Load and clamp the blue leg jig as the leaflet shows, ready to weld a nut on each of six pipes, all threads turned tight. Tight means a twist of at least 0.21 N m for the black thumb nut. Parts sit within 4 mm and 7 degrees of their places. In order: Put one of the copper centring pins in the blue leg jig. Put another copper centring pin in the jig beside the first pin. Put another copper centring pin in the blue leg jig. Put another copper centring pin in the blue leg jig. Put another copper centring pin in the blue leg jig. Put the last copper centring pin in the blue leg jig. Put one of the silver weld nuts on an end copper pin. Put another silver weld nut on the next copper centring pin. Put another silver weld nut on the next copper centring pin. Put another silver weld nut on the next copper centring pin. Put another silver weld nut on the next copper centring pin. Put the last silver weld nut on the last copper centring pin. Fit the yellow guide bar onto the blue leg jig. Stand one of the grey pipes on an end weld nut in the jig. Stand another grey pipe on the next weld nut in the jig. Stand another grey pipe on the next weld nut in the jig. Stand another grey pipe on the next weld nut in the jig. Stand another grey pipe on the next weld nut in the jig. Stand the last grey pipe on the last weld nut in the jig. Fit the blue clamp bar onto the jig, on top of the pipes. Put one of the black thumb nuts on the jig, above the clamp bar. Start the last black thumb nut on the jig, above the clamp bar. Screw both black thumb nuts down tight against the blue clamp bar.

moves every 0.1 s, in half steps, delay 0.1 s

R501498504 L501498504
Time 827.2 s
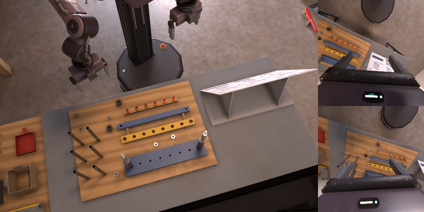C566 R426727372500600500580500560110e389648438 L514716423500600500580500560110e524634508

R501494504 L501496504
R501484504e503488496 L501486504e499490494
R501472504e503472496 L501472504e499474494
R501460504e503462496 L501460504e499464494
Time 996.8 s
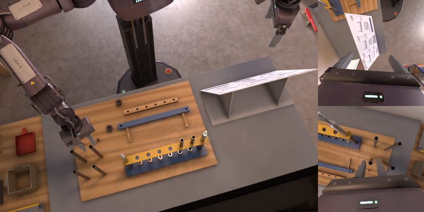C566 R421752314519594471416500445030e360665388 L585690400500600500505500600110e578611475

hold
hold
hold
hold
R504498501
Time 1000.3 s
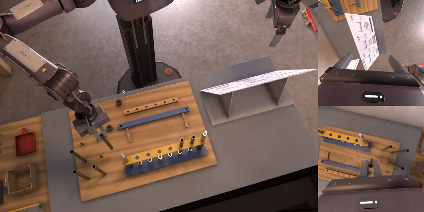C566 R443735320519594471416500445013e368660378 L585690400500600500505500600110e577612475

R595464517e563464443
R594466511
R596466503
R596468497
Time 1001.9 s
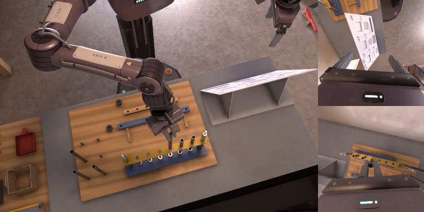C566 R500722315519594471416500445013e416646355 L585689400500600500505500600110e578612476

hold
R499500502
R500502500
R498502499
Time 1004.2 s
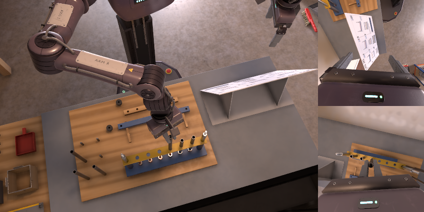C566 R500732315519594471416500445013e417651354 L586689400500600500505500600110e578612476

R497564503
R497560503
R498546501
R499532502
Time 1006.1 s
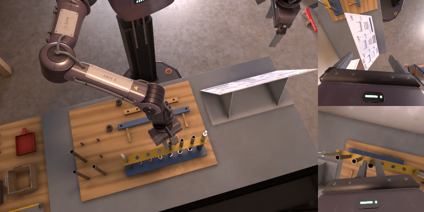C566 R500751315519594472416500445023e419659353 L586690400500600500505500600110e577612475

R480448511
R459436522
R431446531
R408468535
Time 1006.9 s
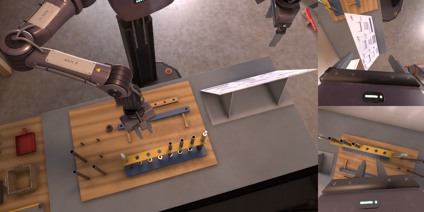C566 R471737322519594471416500445030e386655364 L585689400500600500505500600110e577612475

R395514484
R395514484
R393514483
R393514483
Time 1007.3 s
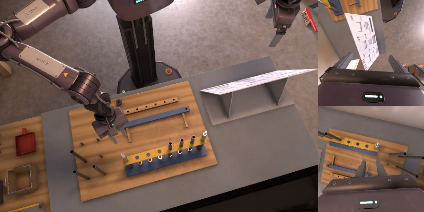C566 R450740318519594472416500445030e373659373 L585689400500600500505500600110e577612475

R395514482
R397514483
R395512482
R397514483
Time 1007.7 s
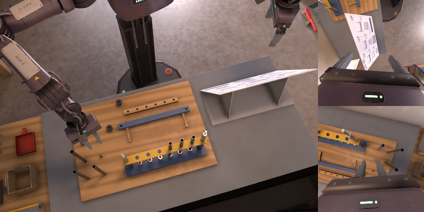C566 R423744313519594472416500445030e360665388 L585689400500600500505500600110e577612475

R404520487
R418524488
R452526493
R487526501
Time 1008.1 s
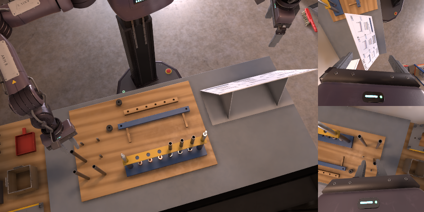C566 R403749310519594472416500445030e357667394 L585689400500600500505500600110e577612475

R501516502
hold
hold
hold
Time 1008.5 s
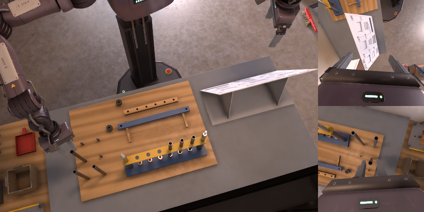C566 R403752309519594472416500445030e357666393 L585690400500600500505500600110e577612475

hold
R501498502
R506498502
hold
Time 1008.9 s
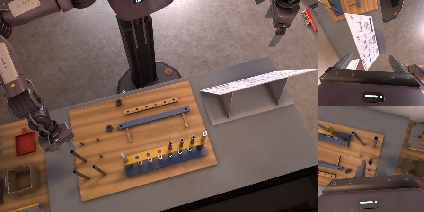C566 R403752309519594472416500445030e357666393 L585689400500600500505500600110e577612475

hold
hold
R501498504
hold
R501504502500500500493
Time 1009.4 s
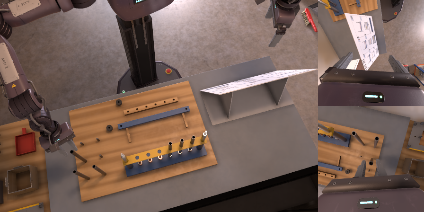C566 R403752310519594472416500445030e357666393 L585689400500600500505500600110e577612475

R501516502
R501526502
R501532502
R501526502
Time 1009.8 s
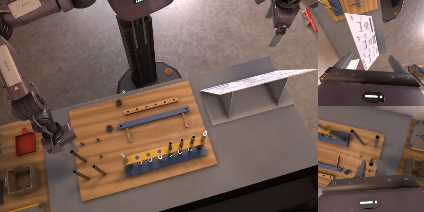C566 R404758309519594472416500445023e358666391 L585689400500600500505500600110e577612475

R501514504
R501506504
hold
hold
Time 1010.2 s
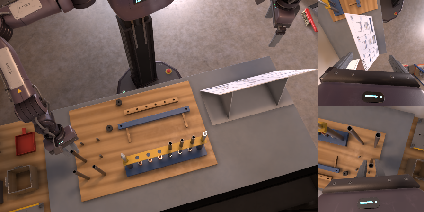C566 R404761309519594472416500445023e359666391 L585689400500600500505500600110e577612475

R499496502498500499477
hold
R501498504
hold
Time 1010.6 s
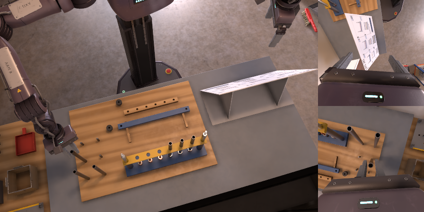C566 R404760309519594471416500445021e358666391 L585689400500600500505500600110e577612475

hold
hold
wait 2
R501484502
R501466502
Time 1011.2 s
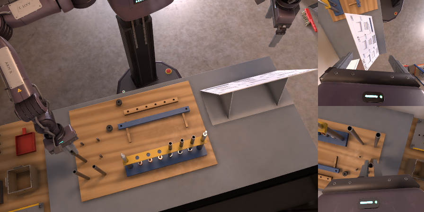C566 R404760310519594471416500445013e358666392 L585689400500600500505500600110e577612475

R501438502
R509416505
R536416514
R565430520
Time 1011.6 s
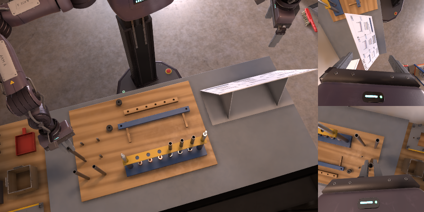C566 R405746310519594471416500445013e357666394 L585689400500600500505500600110e577612475

R587448523
R598460527
R600466527
R599466525e537472446 Le501500496
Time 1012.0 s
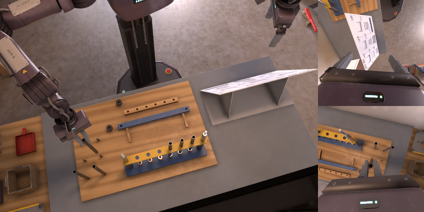C566 R428735316519594471416500445013e361664387 L585689400500600500505500600110e577612475

R600466521
R602464513500500500500
R604470507
R604468499
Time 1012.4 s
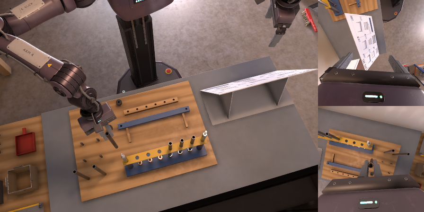C566 R450728318519594472416500445013e373656373 L585689400500600500505500600110e578612475

R602468492
R601468488e589466447
R601468486e593466455
R597470485e595472462
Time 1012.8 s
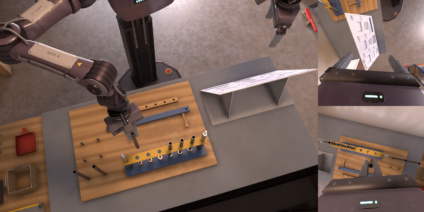C566 R473721315519594472416500445013e392649362 L585689400500600500505500600110e578612475

R590478487e589480470
R575492489
R541508494
R511518499
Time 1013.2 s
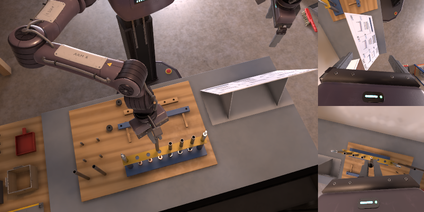C566 R490720312518594472416500445013e407646357 L586690400500600500505500600110e578612475

R496514501
R493506502
hold
hold
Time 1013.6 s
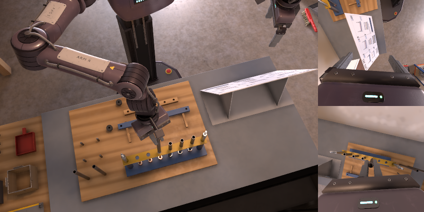C566 R489722312519594472416500445013e407647357 L585689400500600500505500600110e578612476

hold
hold
hold
R495498503
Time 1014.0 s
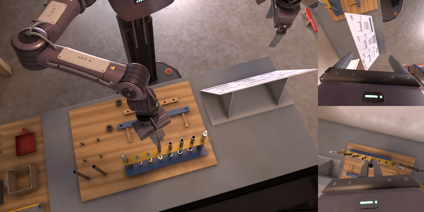C566 R489722312519594472416500445013e407647357 L586690400500600500505500600110e578612475

hold
hold
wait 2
R499500502
R499502502
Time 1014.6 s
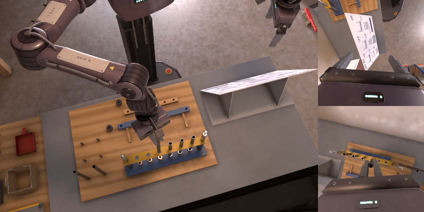C566 R489722312519594472416500445013e407647357 L586689400500600500505500600110e578612475

R499502502
R499502502
R498504501
R498506501
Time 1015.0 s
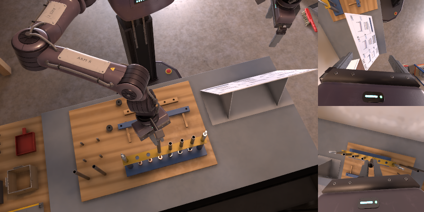C566 R489723312519594472416500445013e407648356 L586689400500600500505500600110e578612475

R499508504
R499508504
hold
hold
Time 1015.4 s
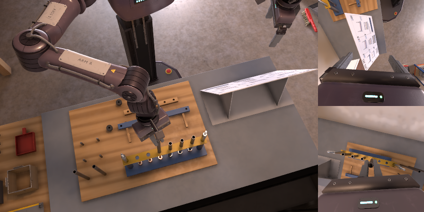C566 R489726312519594471416500445013e407649356 L586689400500600500505500600110e578612475

hold
R498510501
R498526501
R498546501
R499558502
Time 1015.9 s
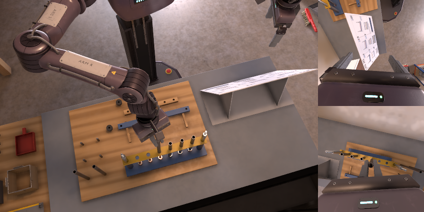C566 R489729312519594472416500445013e407650356 L586689400500600500505500600110e578612475

R499564504
R498560501
R498546501
R499532504
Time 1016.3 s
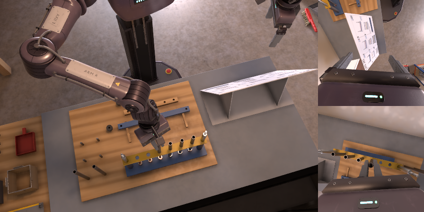C566 R489744312519594472416500445013e409657355 L586690400500600500505500600110e578612475

R499526504e509506498
R497522503
R499516502
R498512501
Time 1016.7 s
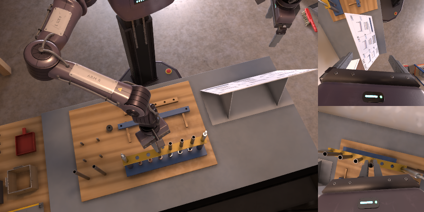C566 R489749312519594471416500445013e409658354 L586689400500600500505500600110e578612476

R498506501
R499502502500500500510
hold
hold
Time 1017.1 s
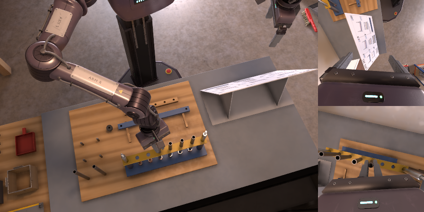C566 R489752312519594472416500445013e410659354 L586689400500600500505500600110e578612475

hold
hold
hold
R498484501
R495468505500500500507
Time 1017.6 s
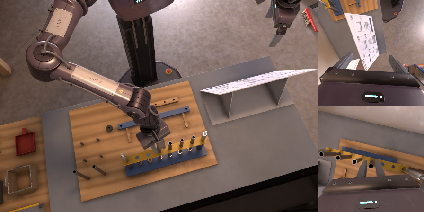C566 R489751312519594472416500445023e410659354 L586689400500600500505500600110e578612475

R482454522
R464450540
R441468557
R422492560
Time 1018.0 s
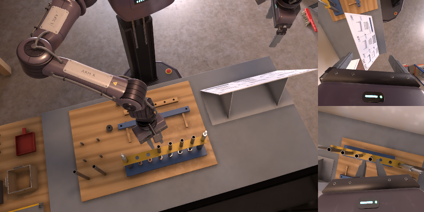C566 R484742318519594471416500445030e399656357 L586690400500600500505500600110e578612476

R407506529
R401510490e426508538
R403512461e436510537
R409510446e452510531
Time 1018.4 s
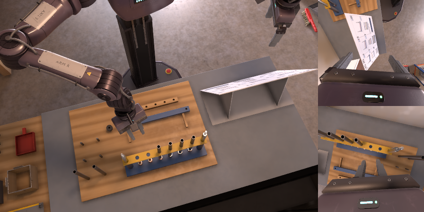C566 R466742322519594471416500445030e385657364 L585689400500600500505500600110e578612475

R410508441
R411506439
R410508441
R412508443
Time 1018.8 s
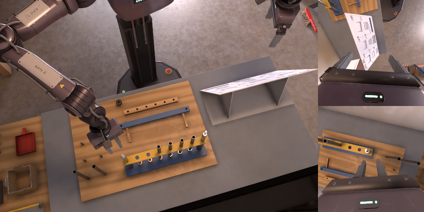C566 R443745307519594472416500445030e374660372 L585689400500600500505500600110e578611475

R419512447
R431518455
R462526473
R489528495
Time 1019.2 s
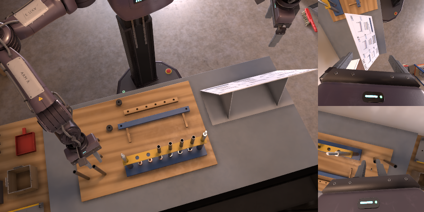C566 R427749295519594472416500445030e372662373 L585689400500600500505500600110e578611475

R501516502
hold
R501496502498500499500
hold
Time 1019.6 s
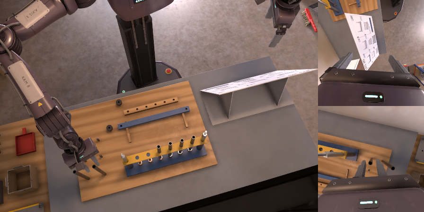C566 R426753295519594472416500445030e373663373 L585689400500600500505500600110e578611475

R501500504500500500493
R503510503
R504520501
R501528502
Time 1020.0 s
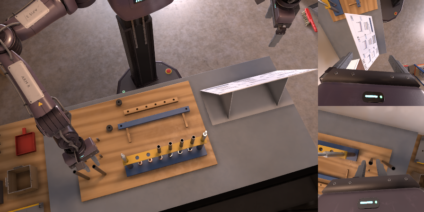C566 R427754295519594472416500445027e373663372 L585689400500600500505500600110e578611475

R501530502e511500491
R501522504
R501508502
R499502504
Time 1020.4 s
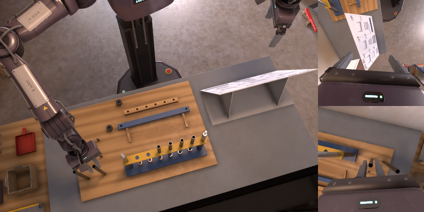C566 R427760295519594472417500445023e375663371 L585689400500600500505500600110e578612475

R499500504
R499498504500500500477
hold
R501498502
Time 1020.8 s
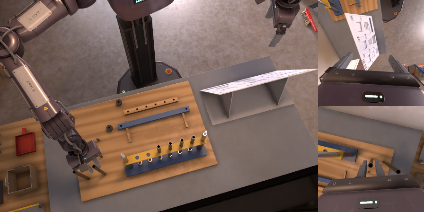C566 R427760295519594472416500445023e375664371 L585689400500600500505500600110e578612475

R501498502
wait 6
R501498502
hold
hold
R501484504
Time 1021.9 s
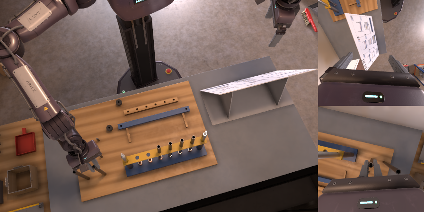C566 R427760295519594472416500445013e375663371 L585689400500600500505500600110e578612475

R501466504498500499500
R501438504
R506414510
R523414531
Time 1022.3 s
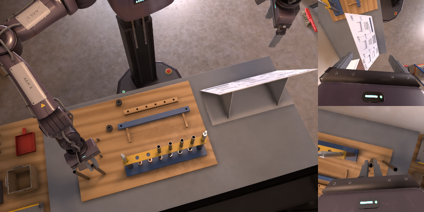C566 R427751295519594471416500445013e372661374 L585689400500600500505500600110e578612475

R541426555
R553440570
R560452576
R570458569e516482486
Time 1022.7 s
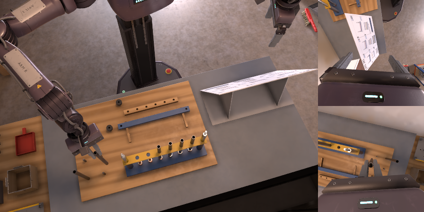C566 R436736308519594471416500445013e369660377 L585689400500600500505500600110e578612475

R580456555e533470472
R589454530e551468456
R595454509e570466447
R596456489
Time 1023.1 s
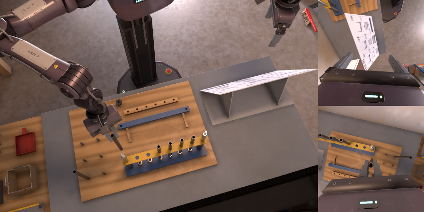C566 R452727317519594471416500445013e375655372 L585689400500600500505500600110e578612475

R594460474
R584470471
R568484477
R539502488
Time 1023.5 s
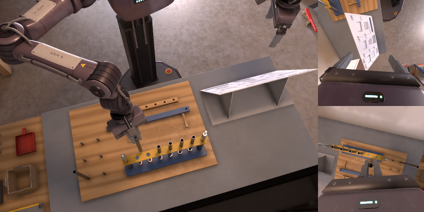C566 R473720311518594472416500445013e393648361 L586690400500600500505500600110e578612475

R511516497
R498514501
hold
R497500503
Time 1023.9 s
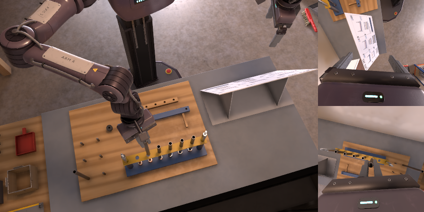C566 R478722309519594471416500445013e398649359 L585689400500600500505500600110e578612476

hold
R499498502
hold
hold
